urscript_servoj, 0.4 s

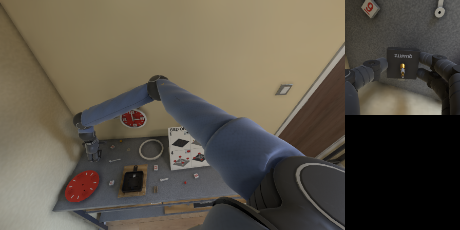R joints 86 6 -110 80 -58 -14 1, 848 170 65, 27 13 -95, -92 31 -21, 50, tips 0 -37 176, 15 36 178, -15 36 178. Torso joints 795. Base. Camera 134 -44 841, 67 -38 -64, -49 -87 0
servoj([1.4925, 0.1045, -1.9148, 1.3979, -1.0042, -0.2474, 0.0098])
rq_move(171)
set_thumb([0.000, -0.037, 0.176])
set_index([0.015, 0.036, 0.178])
set_middle([-0.015, 0.036, 0.178])
set_torso([0.795])
set_base([0.000, 0.000, 0.0000])

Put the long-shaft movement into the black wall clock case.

servoj([1.4415, 0.3227, -1.8684, 1.8288, -0.8969, -0.6840, 0.5052])
rq_move(195)
set_thumb([0.000, -0.017, 0.171])
set_index([0.015, 0.020, 0.174])
set_middle([-0.015, 0.020, 0.174])
set_base([0.000, 0.000, 0.0005])
